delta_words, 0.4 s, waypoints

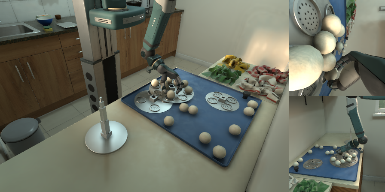R 147 443 659, 3 59 -81, 100 0 4, 42, tips 15 18 124, 21 75 126, 4 75 126. Base. Camera 494, 2 59 81, 100 -3 0

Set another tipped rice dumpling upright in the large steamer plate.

R down 10 tipaway 0 close 8t500500500i500492500m500493500 B500500499
